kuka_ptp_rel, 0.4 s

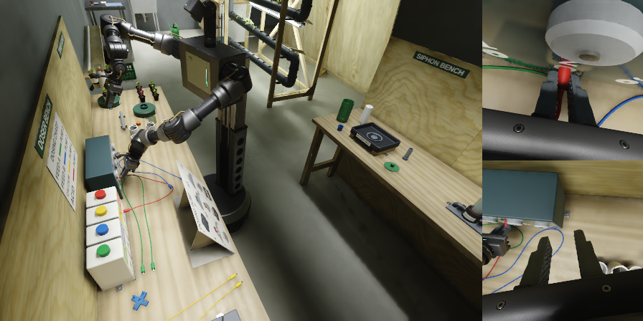R joints 112 40 -111 125 -71 -19 -7, 543 -260 359, 49 0 -87, 0 -100 0, 29. L joints 66 -1 -109 60 -32 -34 -59, 640 -29 58, 56 -18 -81, -31 -95 0, 14. Torso joints 859. Base. Camera 862 1099 1071, -53 -53 -66, -74 67 6

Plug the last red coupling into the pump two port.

R: PTP_REL {A1 0.10, A2 -0.23, A3 0.03, A4 0.27, A5 -0.18, A6 -0.04, A7 0.51}
L: PTP_REL {A1 -0.17, A2 0.49, A3 0.31, A4 1.59, A5 -1.13, A6 -1.38, A7 1.03}
L: GRIP(7.7)
